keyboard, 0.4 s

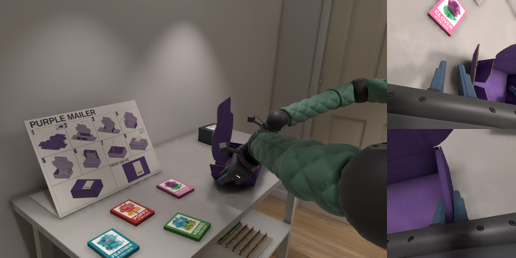R 240 497 1214, -55 81 20, 35 0 94, 9. L 111 442 876, -45 74 51, 31 -41 86, 20. Base. Camera 1347, 1 31 95, 100 -4 0

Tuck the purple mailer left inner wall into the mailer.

R> x3 L> d1 w3
